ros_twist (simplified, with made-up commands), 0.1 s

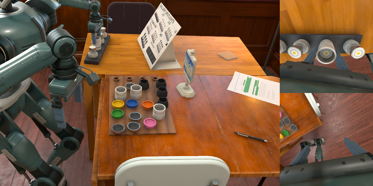R 399 -330 319, 1 0 -100, 0 -100 0, 110. L 154 603 89, 0 1 -100, -12 -99 -1, 54. Base. Camera 693 -911 838, -13 80 -58, 98 20 5

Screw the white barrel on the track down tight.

right_twist: {linear: {x: 0.000, y: 0.000, z: 0.000}, angular: {x: 0.00, y: 0.00, z: 0.00}}
right_gripper: {position: 0.110}
left_twist: {linear: {x: 0.000, y: 0.000, z: 0.000}, angular: {x: -0.01, y: 0.01, z: -2.10}}
left_gripper: {position: 0.053}
cmd_vel: {linear: {x: 0.000, y: 0.000}, angular: {z: 0.00}}
